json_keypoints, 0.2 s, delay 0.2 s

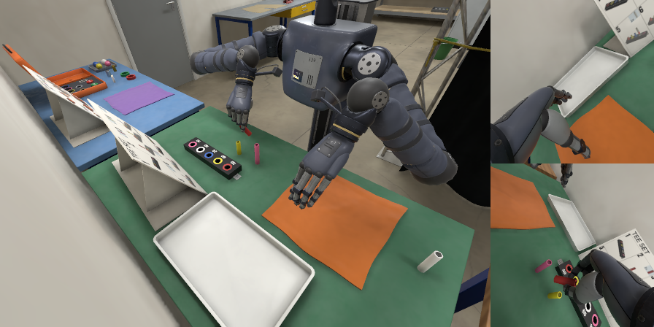R 423 7 960, 6 -8 -100, 76 65 0, 4, tips 16 33 124, 16 59 126, 6 45 63, -10 43 56, -22 42 51. L 474 350 987, 0 0 -100, -100 0 0, 96, tips 15 12 123, 21 -106 124, 4 -106 125, -13 -107 122, -28 -104 102. Base. Camera 794 553 1401, -40 -61 -68, -80 60 -6
{"right": {"points": [415.7, 15.9, 1079.8, 414.2, -1.0, 960.3, 432.7, 14.8, 960.4], "thumb": [16.4, 32.9, 124.0], "index": [15.5, 59.4, 125.9], "middle": [6.5, 44.9, 62.6], "ring": [-10.0, 43.1, 55.7], "little": [-21.9, 41.9, 50.6]}, "left": {"points": [474.1, 349.9, 1107.2, 416.0, 349.9, 987.2, 532.0, 350.0, 987.2], "thumb": [15.0, 12.0, 123.1], "index": [21.1, -105.7, 124.2], "middle": [4.0, -106.2, 125.3], "ring": [-12.6, -106.9, 121.5], "little": [-28.2, -104.4, 102.2]}, "base": [0.0, 0.0, 0.000]}

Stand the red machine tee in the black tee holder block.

{"right": {"points": [424.4, 51.0, 1074.3, 446.5, 9.9, 963.3, 461.8, 22.8, 963.3], "thumb": [16.8, 41.8, 121.3], "index": [16.9, 50.5, 123.0], "middle": [6.4, 44.6, 63.0], "ring": [-10.2, 43.4, 55.6], "little": [-21.4, 41.5, 51.2]}}
